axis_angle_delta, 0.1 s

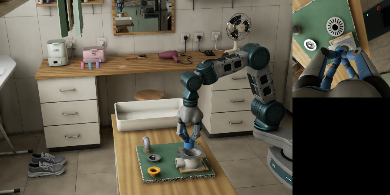R 510 -143 954, 1 -1 -100, -26 97 -1, 4, tips 0 -12 155, 12 0 155, 0 11 155, -11 0 155. Base. Camera 1031 1135 1675, -24 -90 -36, -96 26 -3

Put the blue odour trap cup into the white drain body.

position: -0.6 1.4 -0.3; rotation: 0.75 0.63 0.21 0.4; gripper: 7.6; thumb: 0.0 -3.6 0.9; index: 3.6 0.0 0.9; middle: 0.0 3.7 0.9; ring: -3.1 0.0 0.9
